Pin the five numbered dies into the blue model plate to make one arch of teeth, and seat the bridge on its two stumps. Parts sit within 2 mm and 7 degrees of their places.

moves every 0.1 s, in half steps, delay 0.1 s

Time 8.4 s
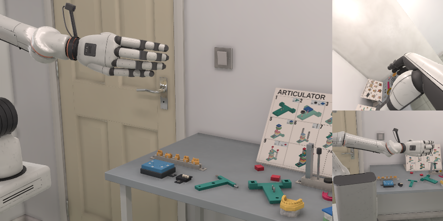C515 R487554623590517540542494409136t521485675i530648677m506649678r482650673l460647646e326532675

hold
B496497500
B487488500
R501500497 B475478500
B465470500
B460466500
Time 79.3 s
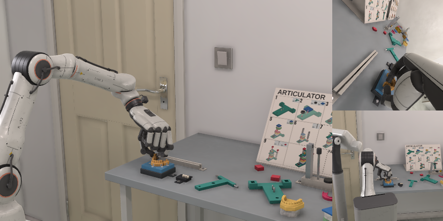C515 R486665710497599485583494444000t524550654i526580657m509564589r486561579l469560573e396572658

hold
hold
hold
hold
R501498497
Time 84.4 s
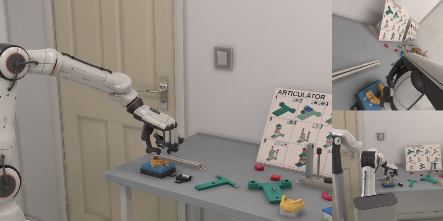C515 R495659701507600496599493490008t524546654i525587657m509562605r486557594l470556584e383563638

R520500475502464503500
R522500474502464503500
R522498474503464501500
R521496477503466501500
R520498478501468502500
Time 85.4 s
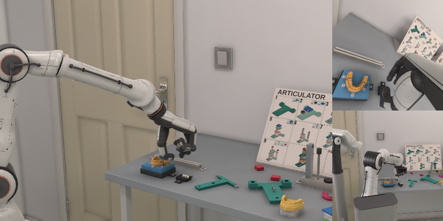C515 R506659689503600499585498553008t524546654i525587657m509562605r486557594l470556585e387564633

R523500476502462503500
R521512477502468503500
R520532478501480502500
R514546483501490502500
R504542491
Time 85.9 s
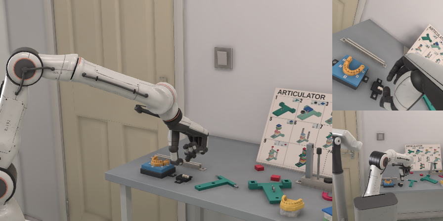C515 R513662683501600500566500575008t524546654i525587657m509562605r486557594l470556585e398567632

R498528497500498500500
R497512499
hold
hold
hold
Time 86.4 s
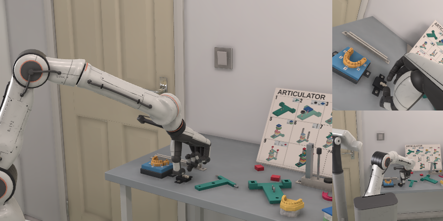C515 R514669682500600500564500577008t524546654i525587657m509562605r486557594l470556585e402568633

hold
hold
R497498502
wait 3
R502506503
R504514507500502500500
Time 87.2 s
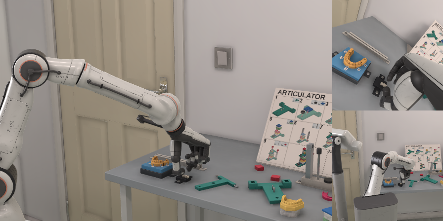C515 R513669682500600500564500577008t524546654i525587657m509562605r486557594l470556585e402568633

R504518507
R502516503
R498510501
hold
hold
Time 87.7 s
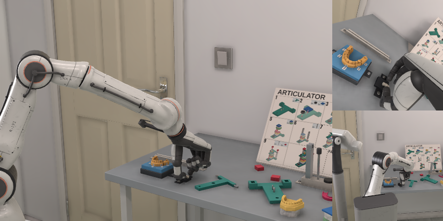C515 R514673683500600500565500576008t524546654i525587657m509562605r486557594l470556585e404569634

hold
Rt500503500i500497500
Rt500505500i500495500
Ri500495500
Rt500503500i500495500
Rt501503500i501495500
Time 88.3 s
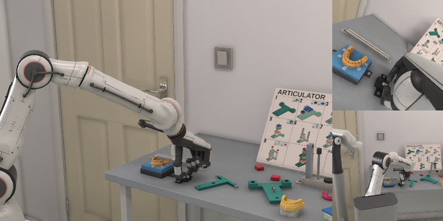C515 R514673683500600500565500576001t524550654i525583657m509562605r486557594l470556585e404569634

Ri501495500
Rt500503500i501494500
Rt499504500i500495500
Rt500499500i500499499
Rt500501499i500498498r500500499l500500499
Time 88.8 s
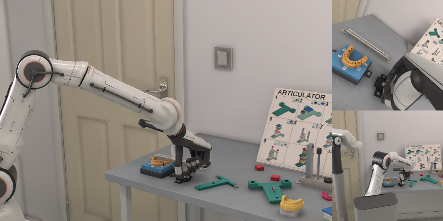C515 R514673683500600500565500576000t524553655i526576658m509562605r486557594l470556585e404569634

Rt501503498i501496497m500500496r500500496l501500496
hold
Rm500500495r500500496l501501496
Rm500500495r500500496l501501496
Rr500500496
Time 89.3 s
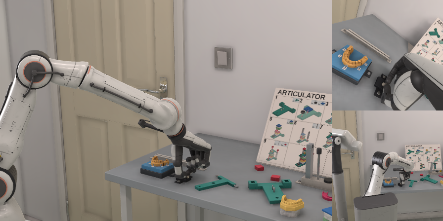C515 R514673683500600500565500576000t524553655i527576656m509562599r486557589l470556580e404569634

Rm500500496r500501496l500501497
Rm500500496l500501497
hold
R499492498m500501498r499502498
R499484498
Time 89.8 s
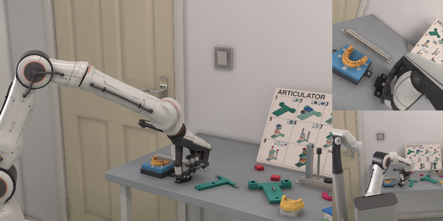C515 R514673683500600500565500576000t524553655i527576656m510562593r486558584l470558575e404569634

R500478500
R498480501
R498486501
R497494499
hold
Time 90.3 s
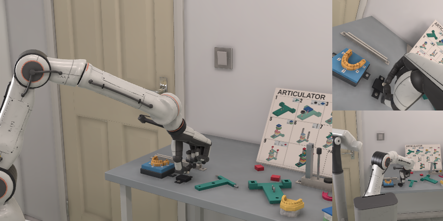C515 R514669683500600500565500576000t524553655i527576656m510563593r486559583l470558575e403568633

hold
R500486500
R498472501500502500500
R493460504500508500500
R489460509500514500500
R488470511499522498500
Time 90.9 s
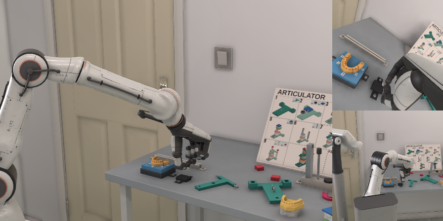C515 R514664683500600500567500574000t524553655i527576656m510563593r486559583l470558575e400567633

R486484512499530498500
R486492512500534500500
R486494512500536500500
R485496510497536499500
R486498512497536499500
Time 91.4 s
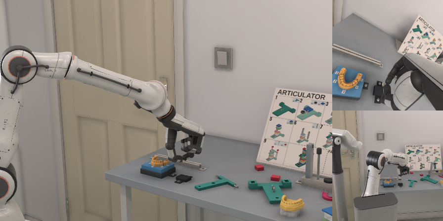C515 R511660687500600500585500553000t524553655i527576656m510563593r486559583l470558575e392565633

R486500512499536498500
R486498512499536498500
R486498512498534501500
R486498512498534501500
R488500511497536499500
